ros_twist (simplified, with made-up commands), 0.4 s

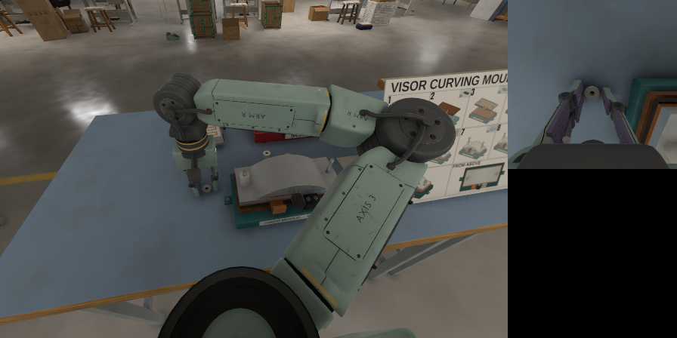R 565 58 871, 0 1 -100, 0 -100 -1, 32. Base. Head -10 48. Camera 234 -14 1285, 66 -12 -74, -17 -98 0

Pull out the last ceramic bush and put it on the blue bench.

twist: {linear: {x: 0.000, y: -0.001, z: 0.023}, angular: {x: 0.00, y: 0.00, z: 0.00}}
gripper: {position: 0.034}
cmd_vel: {linear: {x: 0.000, y: 0.000}, angular: {z: 0.000}}
head: {pan: 0.00, tilt: 0.00}
